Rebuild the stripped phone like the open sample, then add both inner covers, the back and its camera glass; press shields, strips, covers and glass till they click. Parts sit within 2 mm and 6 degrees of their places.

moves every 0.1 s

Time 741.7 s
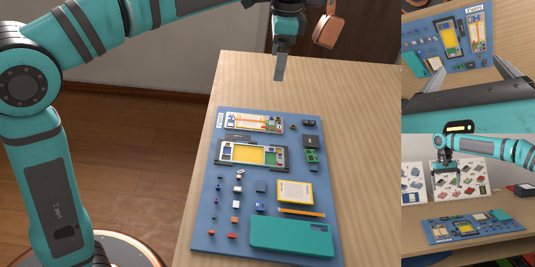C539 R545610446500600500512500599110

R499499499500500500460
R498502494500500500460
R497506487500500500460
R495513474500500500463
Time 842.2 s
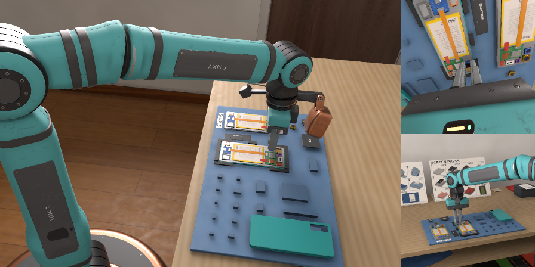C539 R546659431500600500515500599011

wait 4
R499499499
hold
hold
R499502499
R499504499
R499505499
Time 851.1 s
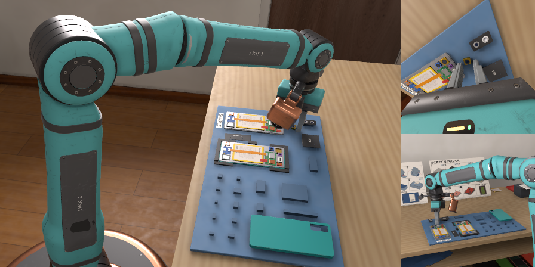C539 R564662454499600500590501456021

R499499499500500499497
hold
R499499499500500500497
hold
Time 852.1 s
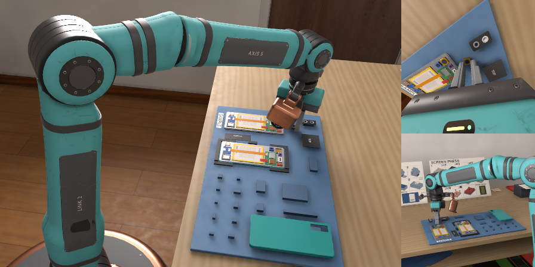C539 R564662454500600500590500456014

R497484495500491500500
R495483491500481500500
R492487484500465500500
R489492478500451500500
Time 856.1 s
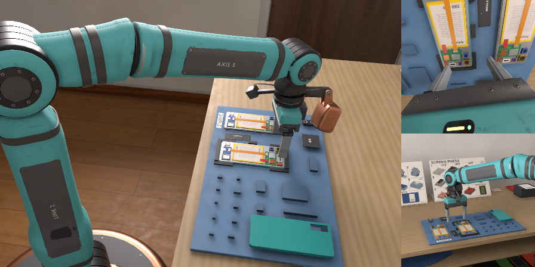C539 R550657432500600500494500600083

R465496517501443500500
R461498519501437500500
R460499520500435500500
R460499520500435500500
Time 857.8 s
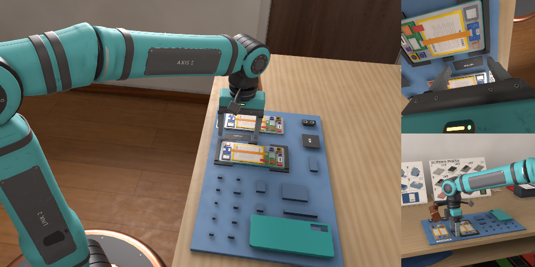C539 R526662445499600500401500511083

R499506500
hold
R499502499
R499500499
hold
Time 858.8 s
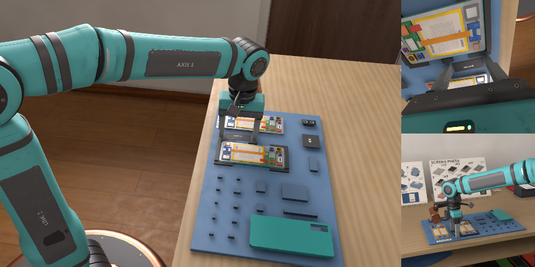C539 R526664445500600500401500511077

R499499500500500500497
hold
R499499500500500500497
hold
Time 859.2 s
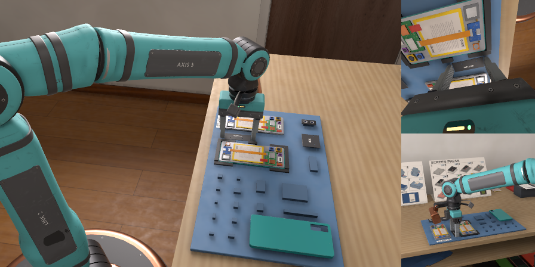C539 R526664445500600500401500511071

R499499499500500500497
hold
R499499499500500500497
hold
hold
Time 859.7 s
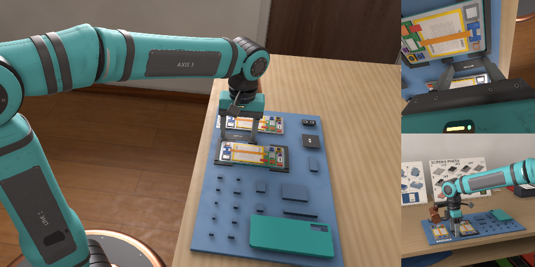C539 R526664445500600500401500511069

hold
R499500500500500499514
hold
hold
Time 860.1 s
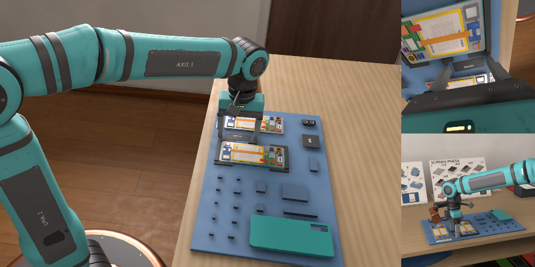C539 R526664445500600500401500511083

hold
R499498499
R499496499
R499495499
hold
R499497500
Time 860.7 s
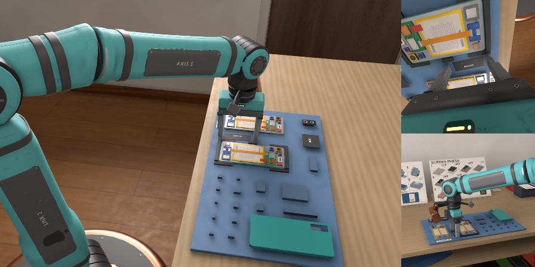C539 R526663445500600500401500511083

hold
hold
hold
R499494499
R499490499
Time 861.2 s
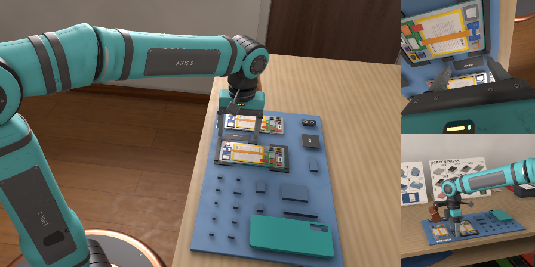C539 R526662445500600500401500511083

R499489499
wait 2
R499498500
hold
R499498499
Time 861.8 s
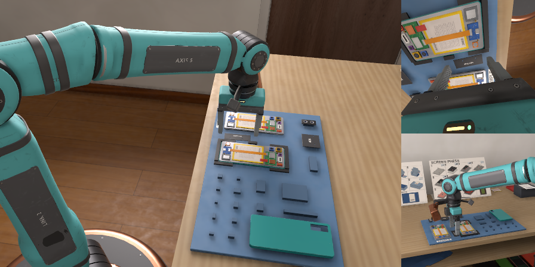C539 R526660445500600500401500511083

R499498499
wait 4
R498504499
R498508499
R498510499
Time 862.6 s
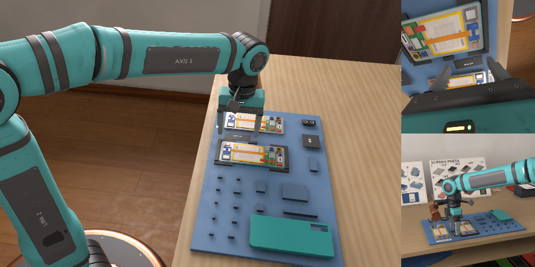C539 R526661445500600500401500511083

R499508500
R499505500
R499503500
hold
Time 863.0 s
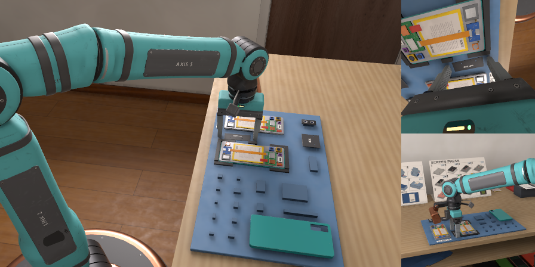C539 R526663445500600500401500511083

R499500499
hold
hold
R499499499500500500497
hold
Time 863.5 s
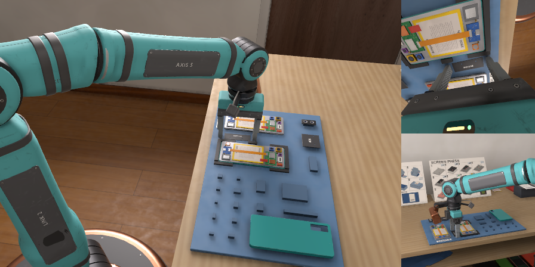C539 R526664445500600500401500511080

R499499499500500500497
hold
R499499500500500500497
hold
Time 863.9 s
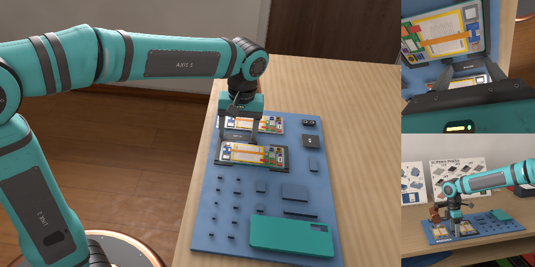C539 R526664445500600500401500511074

R499499500500500500497
hold
R499499499501500500497
hold
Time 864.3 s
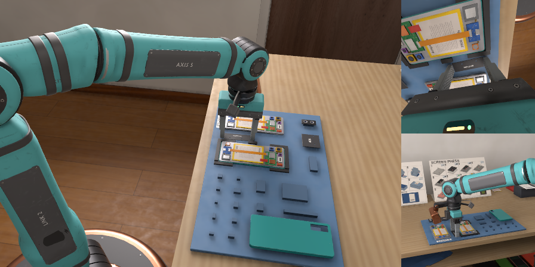C539 R526664445500600500401500511069

R499500499500500500497
hold
hold
hold
R499494500
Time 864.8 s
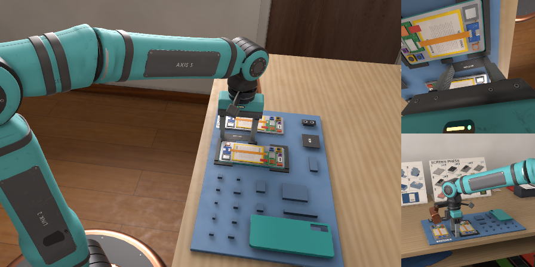C539 R526664445500600500401500511069

R499490500
R499485500
R499484499500501500500
R497485496500509500500
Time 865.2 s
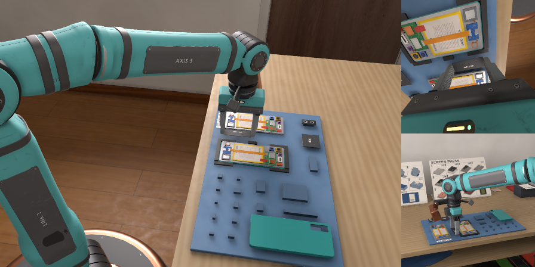C539 R526659445500600500401500512069

R496488492500521500500
R492492486500538500500
R490495482500552500500
R488498479500561499500
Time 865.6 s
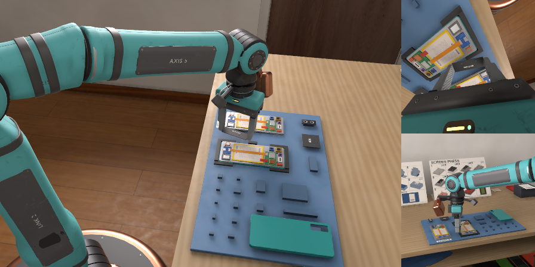C539 R523657440499600500416500554069

R488499478500564499500
R488499477500565499500
R488500478500564500500
R490501481500557500500
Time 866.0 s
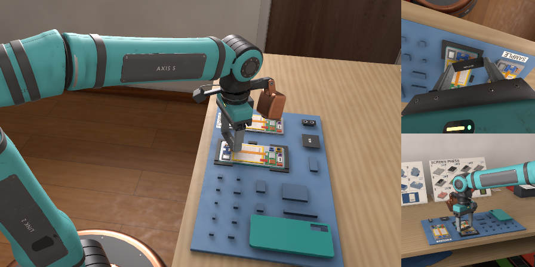C539 R520657434500600500467500594069

R491504484500547500500
R494506489499533500500
R496506493499520500500
hold
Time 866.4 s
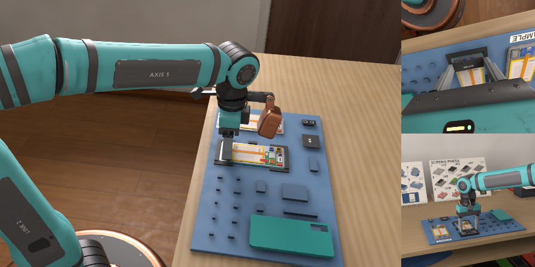C539 R518659429500600500512500599069

R498502499500503500500
hold
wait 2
R499500500
R499502500
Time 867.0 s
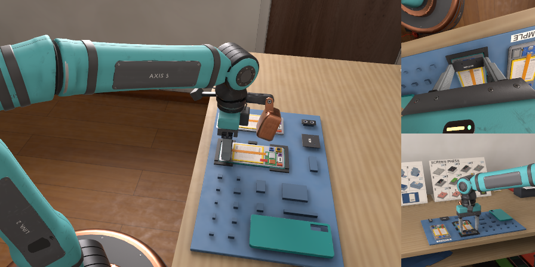C539 R518660429500600500514500599069

hold
R499502499
R499501499
hold
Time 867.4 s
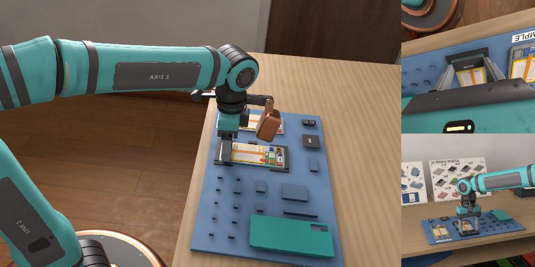C539 R518661429500600500514500599069

hold
hold
R499499500500500500504
hold
hold
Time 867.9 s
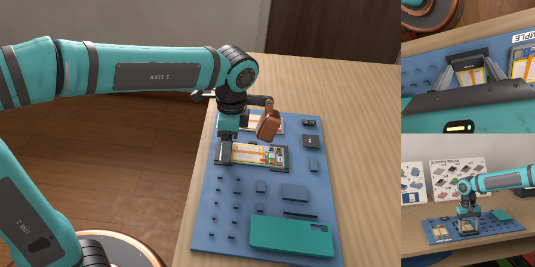C539 R518661429500600500514500599073

hold
hold
R499497500
R499495500
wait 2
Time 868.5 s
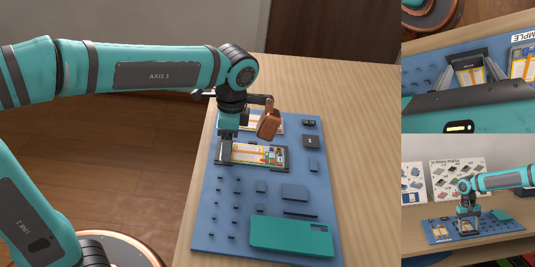C539 R518660429500600500514500599073

hold
hold
R499499499500500500467
hold
hold
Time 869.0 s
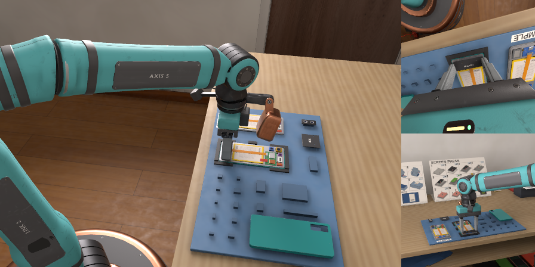C539 R518660429500600500514500599060

hold
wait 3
R500501500
R500504500
R499508500
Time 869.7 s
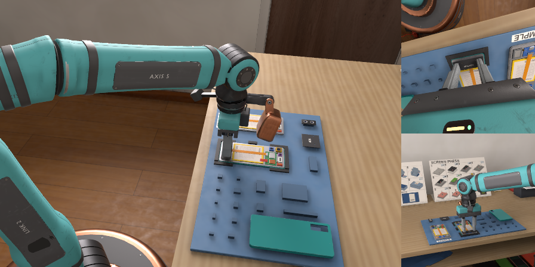C539 R518661429500600500514500599040

R499510500
R499512500
R499513500
R499513500
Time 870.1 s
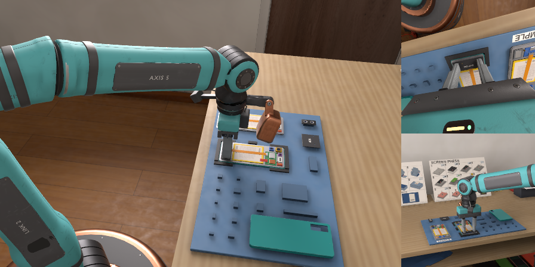C539 R518661429500600501514499599040

R499507500
R499498500
R499493500
hold
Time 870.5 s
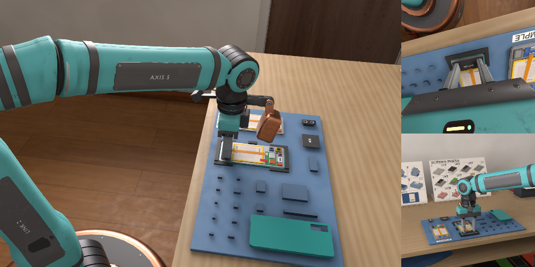C539 R518661429500600500514500599040

hold
hold
hold
hold
R508493501500500500524
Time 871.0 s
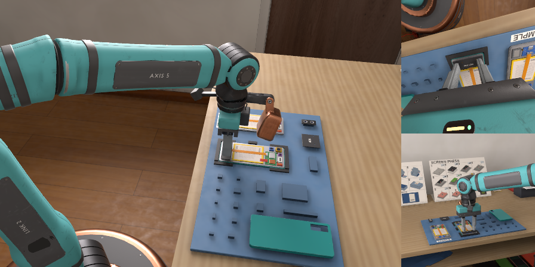C539 R518660429500600500514500599040

R520489504
R538490507
R551494510
R560498511
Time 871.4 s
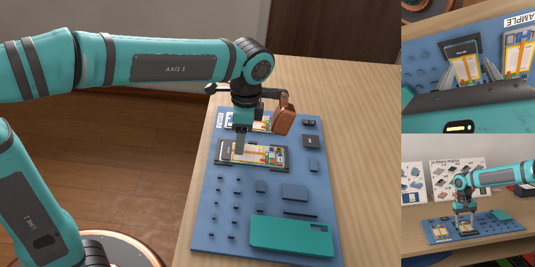C539 R528657431499600500514500599064

R562499512
R563499512
R563499512
R563499512
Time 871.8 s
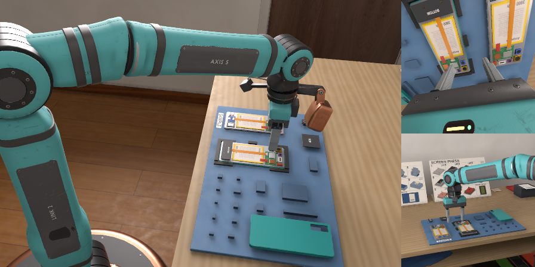C539 R550657435499600500514500599064

R562500511
R555502510
R545504508
R530505505
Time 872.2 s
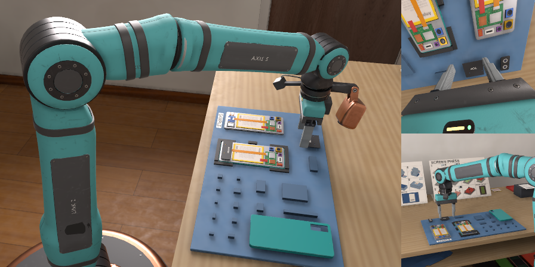C539 R569658439499600500514500599064

R518505503
R508503501
hold
hold
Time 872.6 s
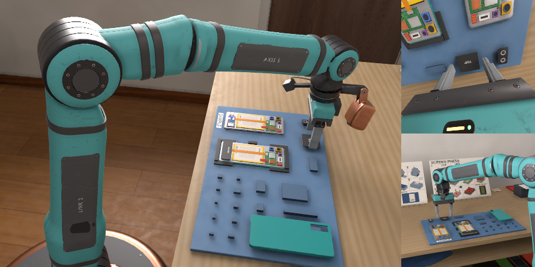C539 R574660440499600500514500599064

hold
R499503499500500499497
R499506499
R499507499500500500497
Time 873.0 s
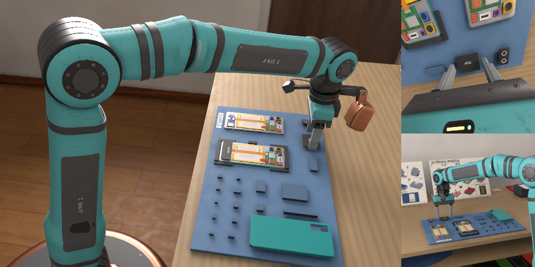C539 R574661440500600500514500599058

R499504499
R499502499500500500497
hold
R499499499500500500497
